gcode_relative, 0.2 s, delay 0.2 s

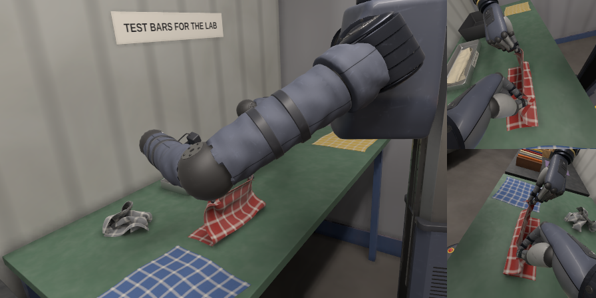R 367 -113 127, -37 13 -92, 52 85 -9, 0, tips 13 49 123, 16 58 125, 7 46 63, -10 42 56, -22 42 51. L 446 65 128, -36 15 -92, 16 98 9, 0, tips 18 -52 122, 15 -63 125, 6 -45 63, -10 -43 56, -22 -42 51. Base. Camera 156 809 530, 29 -90 -31, -96 -28 -9

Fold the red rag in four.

T1 G91 G1 X-5.4 Y2.3 Z8.3 A-0.2 B-0.5 C0.0 S0.3
T2 G91 G1 X-4.8 Y1.9 Z8.4 A-0.3 B-0.7 C0.0 S0.5
